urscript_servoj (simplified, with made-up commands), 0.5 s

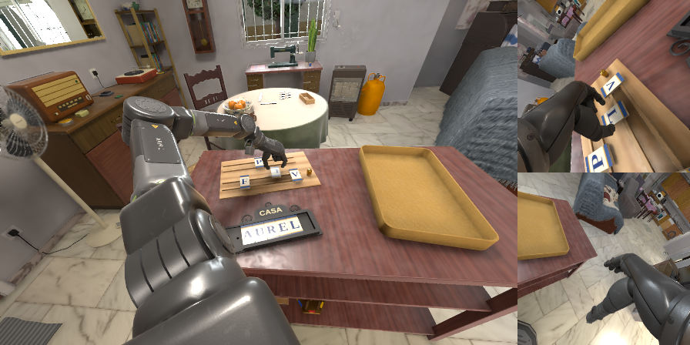R joints 120 32 -71 101 -98 104 -113, 462 -100 1186, 0 0 -100, 100 0 0, 96, tips 15 -12 123, 21 106 124, 4 106 125, -13 107 122, -28 104 102. L joints 22 101 -45 82 -38 36 110, 397 608 851, 8 10 -99, -90 43 -4, 28, tips 15 -17 124, 15 -77 125, 7 -44 74, -10 -40 66, -21 -39 60. Torso joints 241. Base. Head 62 38. Camera 76 79 1340, 32 70 -64, 88 -47 -8
right: servoj([2.0924, 0.5558, -1.2410, 1.7705, -1.7041, 1.8189, -1.9731])
right: rq_move(0)
right: set_thumb([0.015, -0.012, 0.123])
right: set_index([0.021, 0.106, 0.124])
right: set_middle([0.004, 0.106, 0.125])
right: set_ring([-0.013, 0.107, 0.122])
right: set_little([-0.028, 0.104, 0.102])
left: servoj([0.3839, 1.7636, -0.7852, 1.4394, -0.6566, 0.6258, 1.9279])
left: rq_move(180)
left: set_thumb([0.015, -0.017, 0.124])
left: set_index([0.015, -0.077, 0.125])
left: set_middle([0.007, -0.044, 0.074])
left: set_ring([-0.010, -0.040, 0.066])
left: set_little([-0.021, -0.039, 0.060])
set_torso([0.241])
set_base([0.000, 0.000, 0.0000])
set_head([1.0780, 0.6550])

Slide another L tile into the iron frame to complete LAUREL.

left: servoj([0.3723, 1.7176, -0.8080, 1.4202, -0.6536, 0.5911, 1.8917])
left: rq_move(179)
set_base([0.000, 0.000, -0.0001])
set_head([1.0754, 0.6549])
